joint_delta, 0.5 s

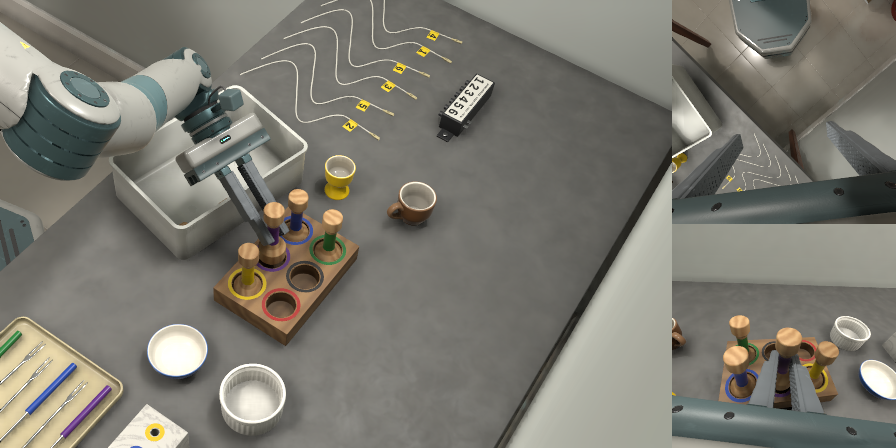R joints 60 52 -101 98 -159 96 135, 583 -547 97, 28 -77 -57, -94 -34 0, 17. L joints 109 13 -116 97 107 -67 76, 585 6 321, 0 0 -100, 0 100 0, 128. Torso joints 865. Camera 271 -1283 1182, 30 53 -80, 92 -38 9

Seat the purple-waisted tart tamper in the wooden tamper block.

R476482499463487478513483
